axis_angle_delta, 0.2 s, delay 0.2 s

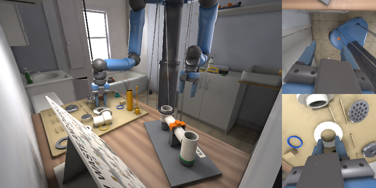R 465 -322 909, 7 -5 -100, 68 -73 9, 34. L 308 155 970, 11 -3 -99, -64 -77 -5, 70. Base. Camera 1064 121 1268, -88 -28 -39, -30 95 -1

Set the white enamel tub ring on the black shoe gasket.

right position: 0.0 0.1 -2.5; rotation: 0.96 -0.27 0.00 0.5; gripper: 1.1
left position: 0.0 0.0 0.0
base: 0.0 0.0 0.0
